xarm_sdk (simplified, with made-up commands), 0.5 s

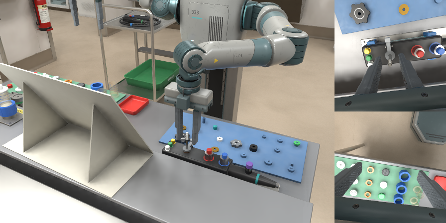R 344 -496 1131, 0 0 -100, 0 100 0, 128. L 739 169 965, 0 0 -100, 2 100 0, 40. Base. Camera 1447 462 1520, -76 -39 -52, -45 89 -1
right.set_servo_cartesian([344.0, -495.7, 1130.8, 179.9, -0.1, -180.0])
right.set_gripper_position(850)
left.set_servo_cartesian([739.4, 169.2, 965.0, -179.9, -0.2, 178.7])
left.set_gripper_position(263)
base.move(0.0, 0.0, 0.0)

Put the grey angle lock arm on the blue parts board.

right.set_servo_cartesian([344.1, -495.7, 1130.9, 180.0, -0.1, -180.0])
left.set_servo_cartesian([739.7, 169.1, 929.9, -179.8, 0.2, 178.7])
base.move(-0.1, 0.1, 0.0)
